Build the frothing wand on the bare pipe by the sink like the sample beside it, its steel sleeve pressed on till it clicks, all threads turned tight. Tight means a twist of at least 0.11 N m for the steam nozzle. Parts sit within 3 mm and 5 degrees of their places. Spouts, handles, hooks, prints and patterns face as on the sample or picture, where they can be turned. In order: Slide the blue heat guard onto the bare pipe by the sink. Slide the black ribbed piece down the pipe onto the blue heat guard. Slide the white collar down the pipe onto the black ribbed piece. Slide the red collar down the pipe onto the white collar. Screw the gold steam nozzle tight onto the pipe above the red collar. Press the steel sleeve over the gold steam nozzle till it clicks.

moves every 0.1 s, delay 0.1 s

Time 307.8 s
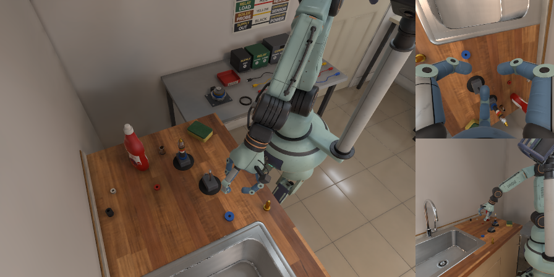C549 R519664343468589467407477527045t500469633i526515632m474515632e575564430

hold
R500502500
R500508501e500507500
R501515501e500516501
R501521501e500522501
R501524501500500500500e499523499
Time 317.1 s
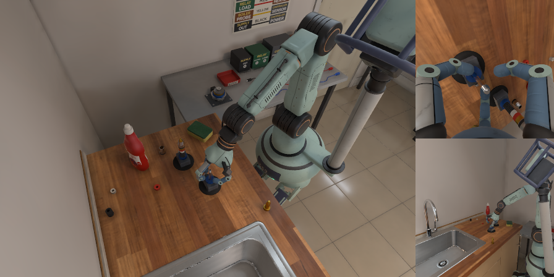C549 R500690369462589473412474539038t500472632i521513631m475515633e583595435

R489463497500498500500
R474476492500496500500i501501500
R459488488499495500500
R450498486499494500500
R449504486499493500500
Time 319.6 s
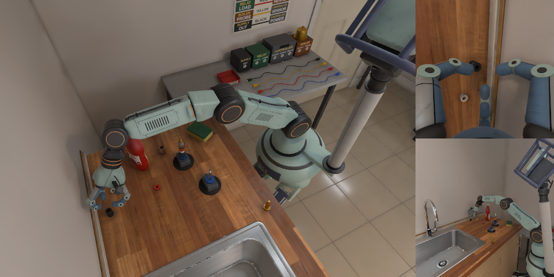C549 R417694342474585454404473505040t500472632i524514632m476514633e513639405

R499518497
R499514499
R500510500
R500507500
hold
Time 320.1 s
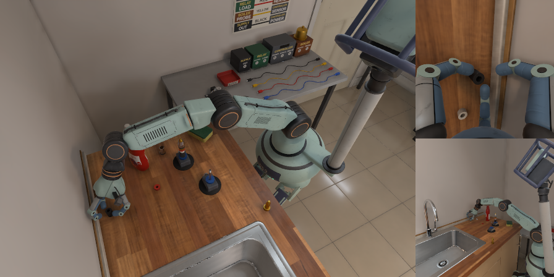C549 R416702340474585454404473505040t500472632i524514632m476514633e512643403

hold
hold
Rt500512500i490494500m511493499
R500500501
Rt500511500i490494500
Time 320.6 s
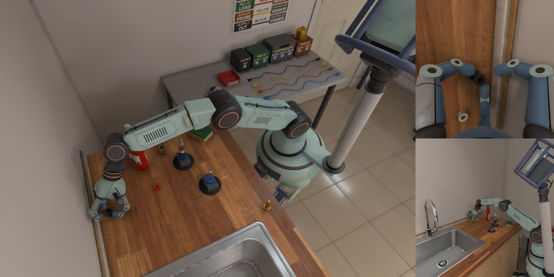C549 R416703340474585454404473505030t500478633i520512633m480512633e512643403

Rt500498499i499499498m502499498
Rt500500497i499499497m503496496
Rm504496496
Rt500504498i497498499m504496498
hold
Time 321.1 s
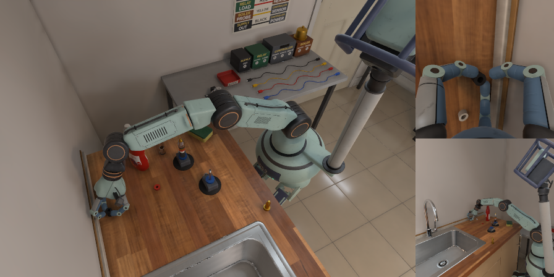C549 R416703340474585454404473505021t500480631i515508630m484510632e512642403

hold
hold
R500491500i499500500m504495497
R502481501
R510471504500502500500
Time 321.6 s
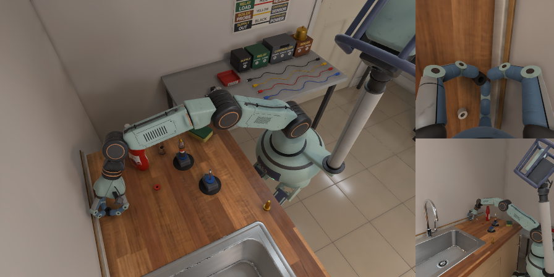C549 R416701340474585453404473505018t500480632i512507630m485510632e512642403

R519465508500504499500
R531466512500505499500m503494497
R540471515500505499500
R545476517501506499500
R546479518501507499500
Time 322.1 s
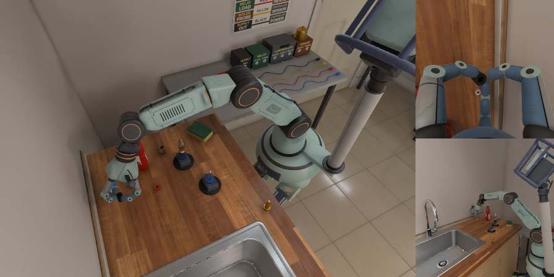C549 R431684346471585455404474512018t500480632i512507630m485510632e526623408

R547481519500507499500
R547483519500507498500
R548485519501507498500
R548486518501508498500
R547486518500508499500
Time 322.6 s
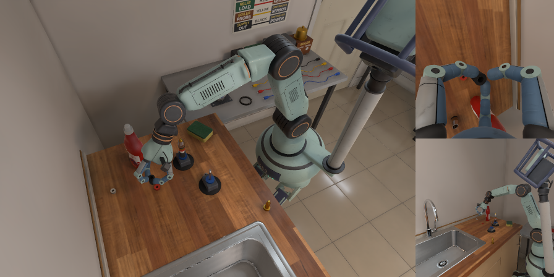C549 R457675357466585460407475526018t500480632i512507630m485510632e552603417

R548487519500507499500
R549489520500507499500t500504498m502493497
R549490520500507499500
R549492519500507499500
R547496519500506499500
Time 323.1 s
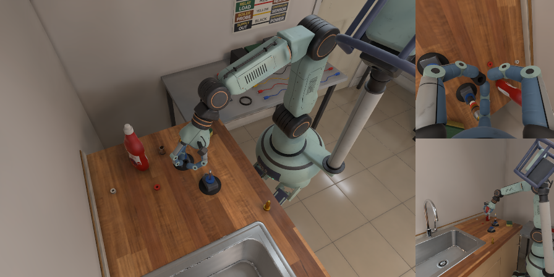C549 R483668368461585464411476539019t500480632i512507630m483509633e579595430

R543504517500505499500
R537512514500504499500
R522516508500503499500
R509517503
R502511501
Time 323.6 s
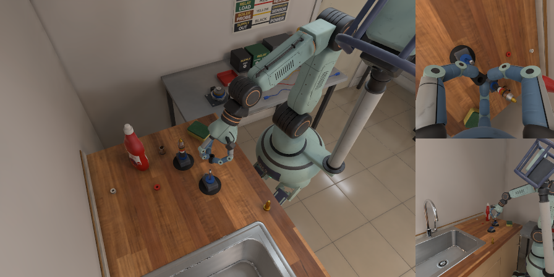C549 R501673375458585466414476546019t500480632i512507630m483509633e597595442

hold
hold
hold
R497501493501500501500
R495503487502500502500
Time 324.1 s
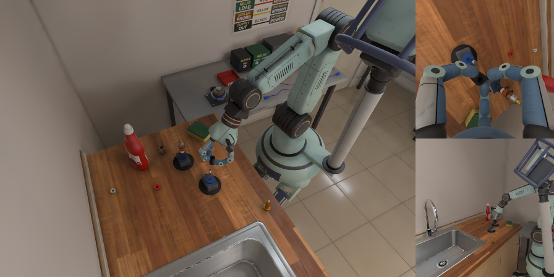C549 R502675375459585467414476546019t500480632i512507630m483509633e596595442

R496504486503500503500
R497504490502500503500
R499504495501500502500
R500504499
R500505500
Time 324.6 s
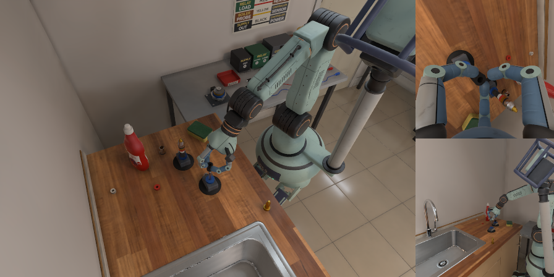C549 R500677370455584470415471545019t500480632i512507630m483509633e591595441

R500506500
R500508500
R500510500
R500514500
R500518500
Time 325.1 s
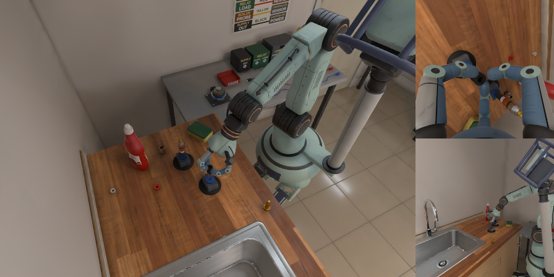C549 R500681370455584470415471545019t500480632i512507630m483509633e589595441

R500521500
R500520500
R499515499
R500510499
R500507500
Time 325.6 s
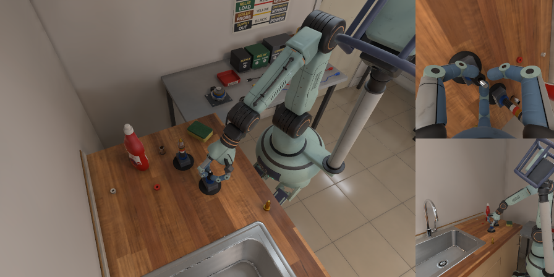C549 R500691370455584470415471545019t500480632i512507630m482509633e586595437

R499505500
R500503500
hold
Rm506495497
hold
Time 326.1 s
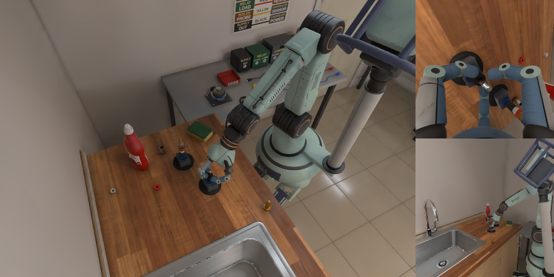C549 R500693370455584470415471545019t500480632i512507630m482509633e585595437

Rt500503499m504496497
R499500500500501500500t500501500m501498499
R499500499500502500500t500499500i501501500m498500500
R500500499500502500500t500497500i503502500m497502500
R500499500500502500500t500496500i504502500m496502500
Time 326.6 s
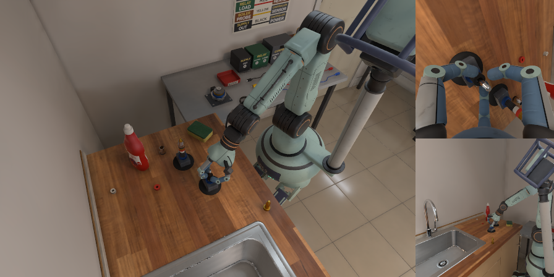C549 R500692370455584471416471546021t500480633i512507630m482509633e585595437

R500490500
R500480500i504502501m499501500
R500469500i504502502
R498461498i504502502
R490466490500501500500i503502502
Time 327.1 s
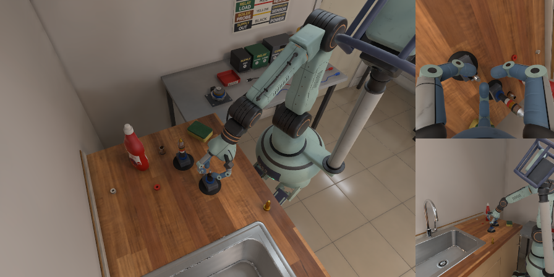C549 R500682370454584471417471548029t500476633i517510631m479511633e588595440

R480476481500503499500t500501500
R467487475500504499500
R457496473500504499500
R452504477500505499500
R450509482500506499500
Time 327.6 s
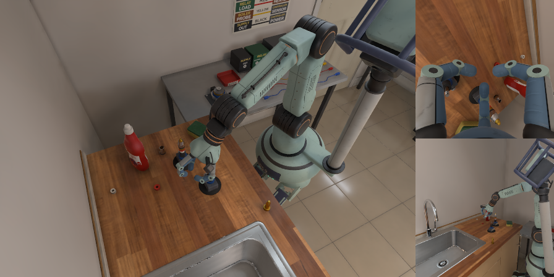C549 R481674357455586475420473553030t500477633i520511632m479511633e573596427

R449512488500506499500
R448514493500506500500
R449515498500506500500
R448516502500506500500
R448516507500506500500
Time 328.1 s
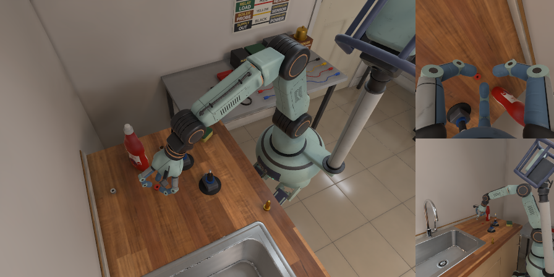C549 R456680354455587480425475561030t500477633i520512632m479511633e556602415

R450516511500506500500
R451516515500505500500
R451516517499505500500
R455516518500505500500
R460515517500504501500
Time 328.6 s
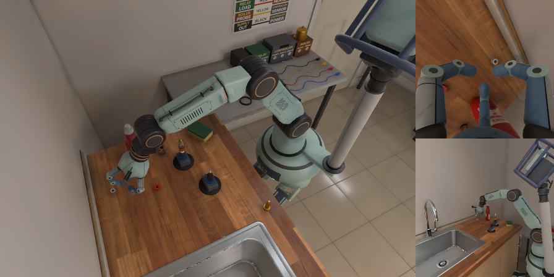C549 R429689361455588484431476568030t500477633i520512632m479511633e536615408

R469512512500503501500
R480509506
R491505501
R497501500
hold
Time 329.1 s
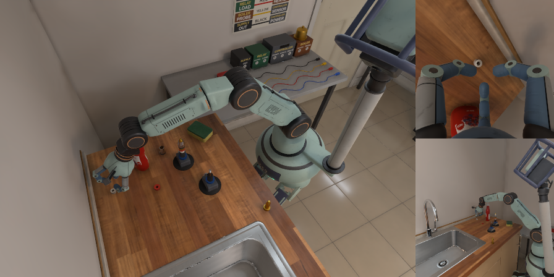C549 R417694365454587486434476571030t500477633i520512632m479511633e525624407

hold
R492509497
R486518495
R487522495
R493521497
R498518499
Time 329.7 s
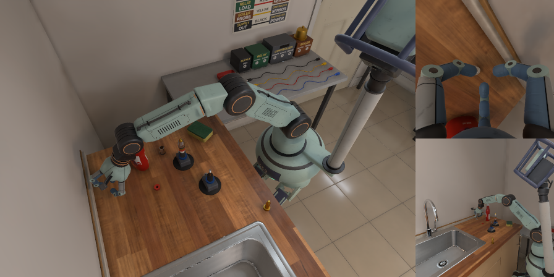C549 R413700364454588486434476571030t500477633i520512632m479511633e521629406

R499514500
R500511500
R500507500
R500503500
hold
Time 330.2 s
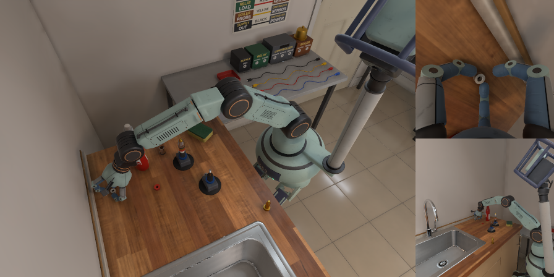C549 R412707363453587486434476571030t500477633i520512632m479511633e519632405

Rm501501500
hold
Rt500505500i495497500m506497500
Rt500508500i494496500m507496500
Rt500502499i497498498m503498498
Rt500504498i495497497m505497496
hold
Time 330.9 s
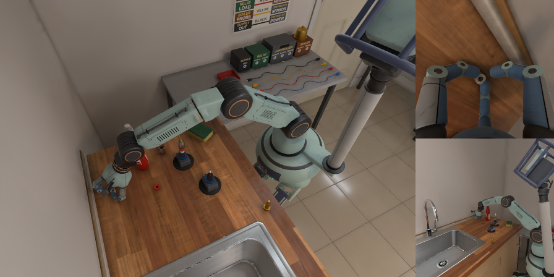C549 R412708363453587486434476571020t500482633i515509632m485509633e519632405

Rm503497498
Ri498499499
Rt500503498i498499499m503496498
Rt500504498m504495498
R500498500
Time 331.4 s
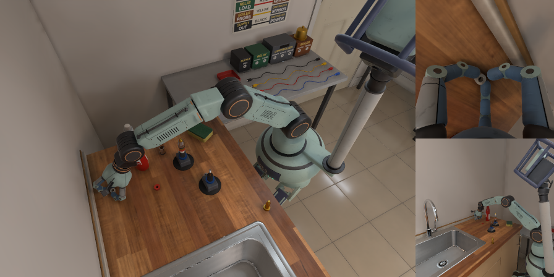C549 R412708363453587486434476571016t500483632i511507629m485510631e519632405

R500490500
R501480500
R504467501500499500500
R508457501500498500500
R515453502500497500500
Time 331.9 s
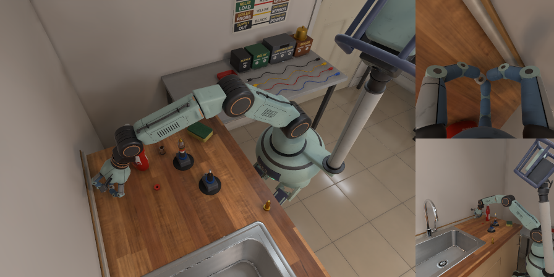C549 R413699363453587486433476570015t500483632i511506629m486510632e521629406

R524454503501496500500
R533458505501496499500
R539462505500495499500
R543469505500495500500
R546474506501495500500
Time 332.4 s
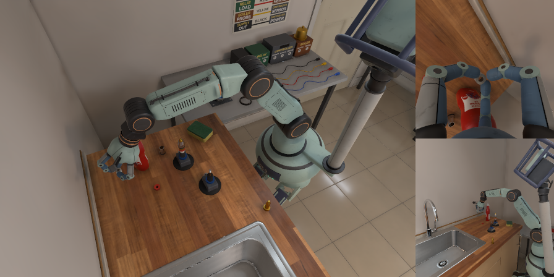C549 R427675365454587483428475565015t500483632i510506629m486510632e535614411

R550478506501495499500
R550483506500495499500m503494497
R552486506500495500500
R552489506501495500500
R553492507501494499500
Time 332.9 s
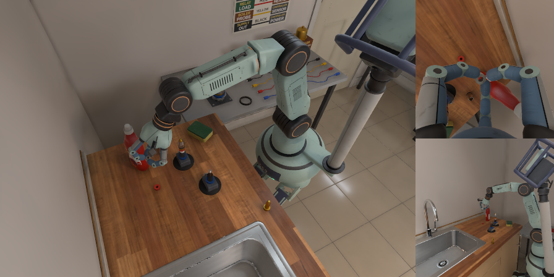C549 R454664369455587479423474558015t500483632i510506629m486510632e560600420

R553496507500494499500
R554500507500495499500
R553503506501496499500
R552510506501496500500
R548517506500496500500
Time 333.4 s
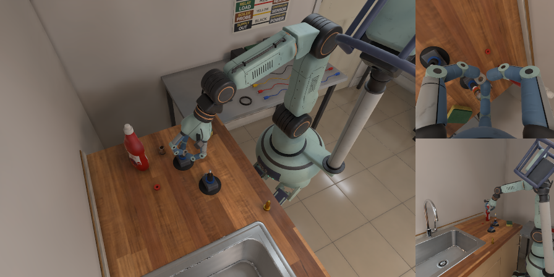C549 R483662372457587475418473550015t500483632i510506629m486510632e583595433

R540526505500496499500
R529533503500497499500
R516531501500498499500
R506522500
R501511500501499500500m502494498
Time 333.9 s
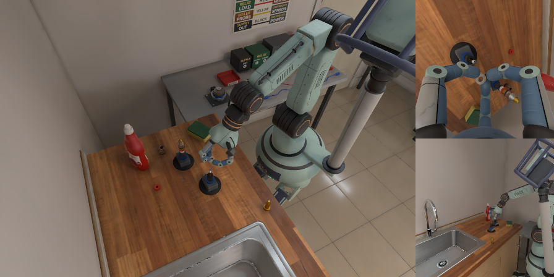C549 R502676375458587473415473545015t500483632i510506629m486510632e593595443

R500503500
hold
hold
R497502494499500500500
R495504489
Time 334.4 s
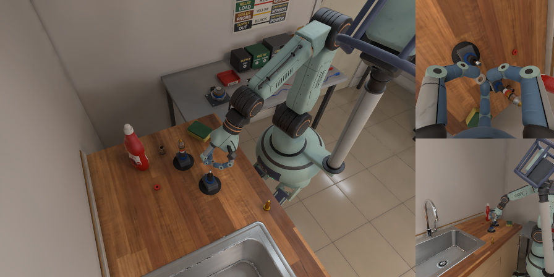C549 R503679375458587473415472544015t500483632i510506629m485509633e593595442

R494505489499500500500
R496504492499500501500
R498504496
R500504499
R500505500499500500500
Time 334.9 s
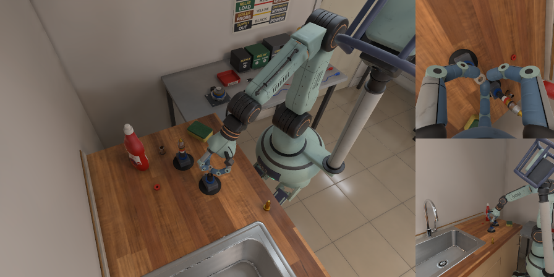C549 R500681370457586472415472545015t500483632i510506629m485509633e589595440

R500506500
R500507500
R500509500
R500512500
R500513500
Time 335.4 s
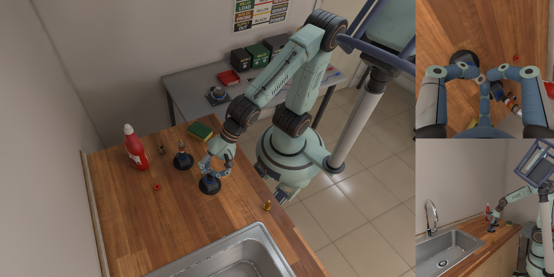C549 R500685370457586471415473545015t500483632i510506629m485509633e588595439

R500512500
R500509500
R500505500
hold
hold
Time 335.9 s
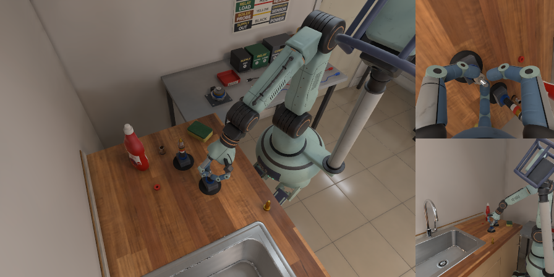C549 R500690370457586471415473545016t500483632i510506629m485509633e586595437

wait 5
Rt500503498m503496497
R500500500500501500500t500501499m501499499
R500500500500502500500t500499500i501501500m499501500
R500499499500502500500t500496500i503502500m497502500
R500490499t500494500i506503500m495503500
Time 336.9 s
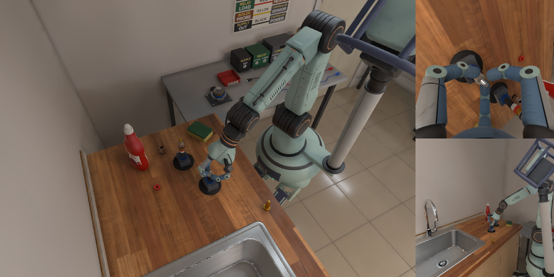C549 R500690370457586472415473546016t500482632i511506629m484510633e586595437

R499478500t500492500i509505502m493503500
R497467501500501500500i509505503
R493463501m497501500
R481474500501502499500i504502502
R468491499501503498500i502501501
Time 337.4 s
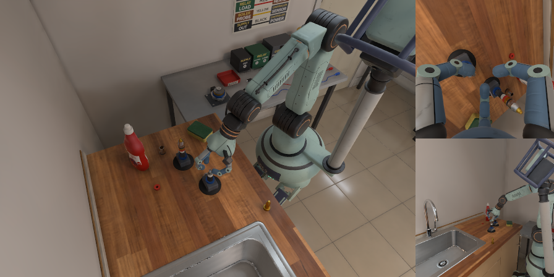C549 R499677370457586472416473548035t500474632i521512631m477513633e589595440

R456508499500504498500
R451520499500504498500
R451526499501505498500
R451528499501505499500
R453528500500504499500
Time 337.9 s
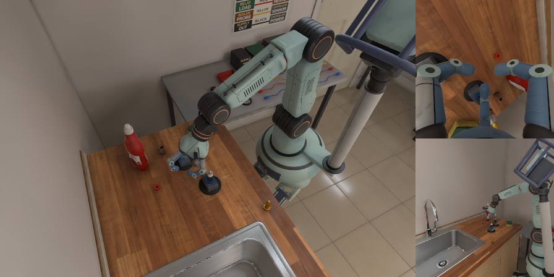C549 R476682370459588477419476553036t500473632i522513632m477513633e572596426

R457526500500504499500
R467521500
R479514499
R490507500500501501500
hold
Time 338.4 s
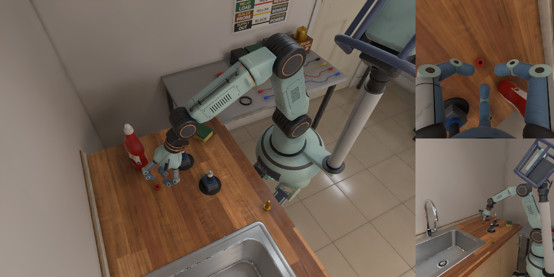C549 R457694370460589479421478557036t500473632i522513632m477513633e554603417

hold
hold
R494509496
R487518493
R488522493
